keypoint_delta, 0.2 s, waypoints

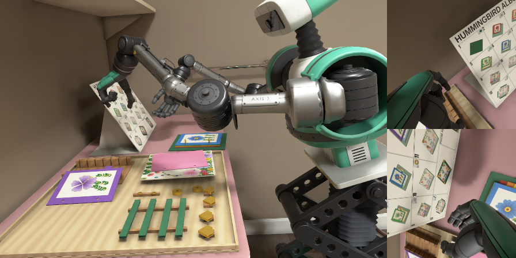R -160 228 1211, -57 33 -75, -3 91 42, 37, tips 15 21 124, 21 73 125, 4 73 125, -12 73 122, -28 75 109. L -256 183 1039, 6 97 23, 95 1 -30, 41, tips 15 -7 120, 15 -84 118, 6 -43 74, -10 -40 66, -21 -39 60. Base. Camera 385, -2 26 97, 100 7 0

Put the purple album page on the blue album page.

R470489454507511496514517503t500500500i500500500m500500500r500500500l500500500 L499512461485500508508500493t501490486i502511490m500500501r500500500l500500501 B500500500
